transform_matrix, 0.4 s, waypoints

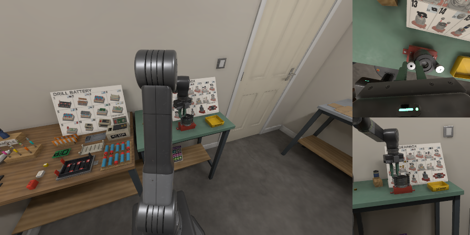R 532 -226 967, 0 0 -100, 33 -94 0, 21. Base. Camera -84 -23 1427, 78 -21 -59, -26 -97 0
matrix: 0.942 0.335 0.001 0.532 0.335 -0.942 0.002 -0.226 0.002 -0.002 -1.000 0.967; gripper: 0.021
base: 0.000 0.000 0.000

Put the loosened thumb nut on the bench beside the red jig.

matrix: 0.285 0.959 -0.002 0.533 0.959 -0.285 0.003 -0.226 0.002 -0.003 -1.000 0.967; gripper: 0.000
